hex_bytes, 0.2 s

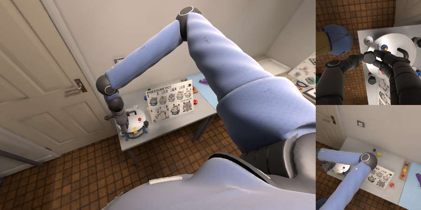R -216 691 381, -2 100 2, -25 -2 97, 22, tips 0 -23 175, 15 22 177, -15 22 177. Base. Head -19 50. Camera 907, 0 77 63, 100 0 0

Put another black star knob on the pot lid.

8B67E58878347DA7DCF28800800800800800800800800800800800800800800
